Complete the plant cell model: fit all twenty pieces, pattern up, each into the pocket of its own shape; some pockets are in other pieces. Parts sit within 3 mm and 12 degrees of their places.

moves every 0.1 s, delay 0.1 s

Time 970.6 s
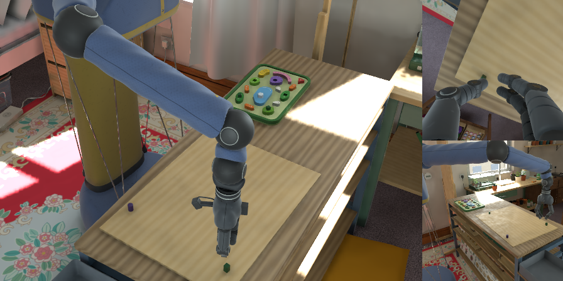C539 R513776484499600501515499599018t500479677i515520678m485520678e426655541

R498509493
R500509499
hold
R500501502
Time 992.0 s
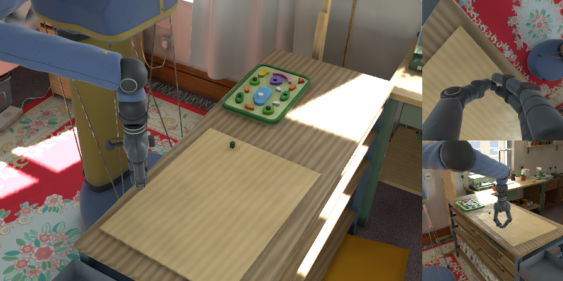C539 R454774546500600499480501598003t500486676i515507677m485516679e353653543

R539500554500499500500e549491490
R539499555e551491491
R539499556501499500500e556491493
R539501557e558493495
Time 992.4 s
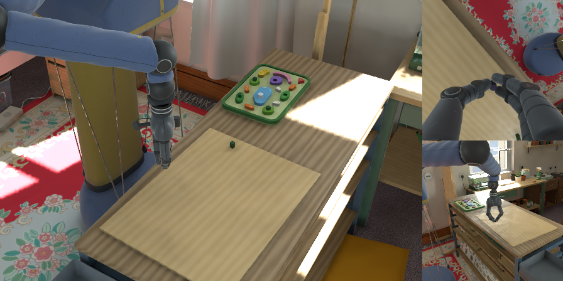C539 R470774569500600499479501598003t500486676i515507677m485516679e376650538

R540501556e561494498
R540500555e564494502
R540500556501499499500e565495506
R539500557e564496509
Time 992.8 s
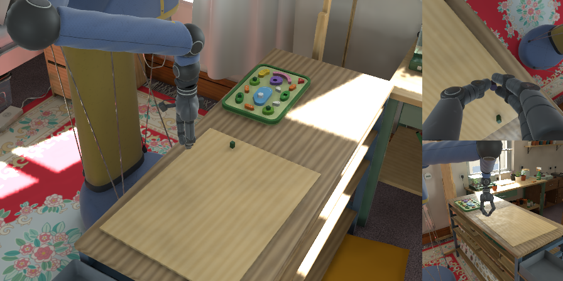C539 R487774592499600499479501598003t500486676i515507677m485516679e406648538

R539500556500499500500e565497512
R539500555500499500500e565497516
R540501556e566498521
R540500556e562498523
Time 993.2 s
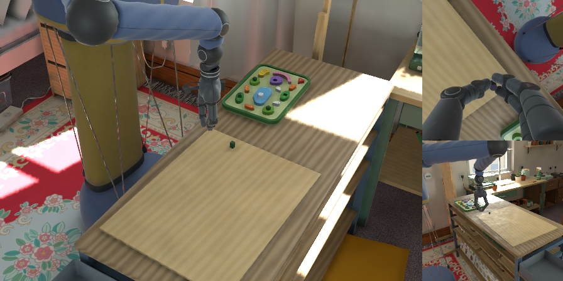C539 R503775616499600499477501597003t500486676i515507677m485516679e437649544

R539501556e561499527
R539500556501499499500e558498531
R539500555
R539501556500499500500
